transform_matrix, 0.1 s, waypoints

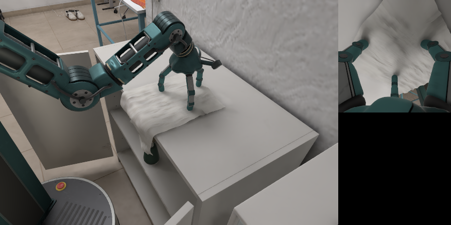R 459 350 814, -1 0 -100, -53 -85 1, 130, tips 0 -73 152, 63 36 152, -64 37 152. Camera 570 -262 1287, -19 72 -67, 97 26 1
matrix: 0.848 -0.531 -0.006 0.459 -0.531 -0.848 -0.004 0.350 -0.003 0.006 -1.000 0.814; gripper: 0.130; thumb: 0.000 -0.073 0.152; index: 0.063 0.036 0.152; middle: -0.064 0.037 0.152

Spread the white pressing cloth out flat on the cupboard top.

matrix: 0.849 -0.528 0.000 0.499 -0.528 -0.849 0.000 0.390 0.000 0.000 -1.000 0.813; gripper: 0.129; index: 0.063 0.037 0.152
